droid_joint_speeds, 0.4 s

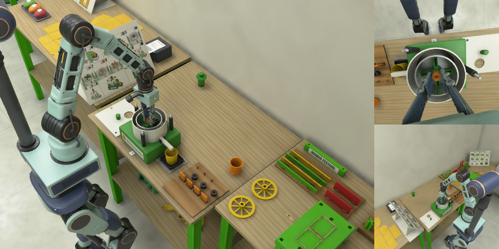R joints -13 20 -15 126 9 35 162, 412 1 939, 1 0 -100, -16 99 0, 24. Torso joints 384. Base. Camera -288 -1111 2264, 44 53 -72, 77 -64 0

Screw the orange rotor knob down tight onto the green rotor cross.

[-0.01, -0.01, -0.01, 0.01, -0.01, 0.00, 0.02, 0.75, 0.000, 0.000, 0.000, 0.000]
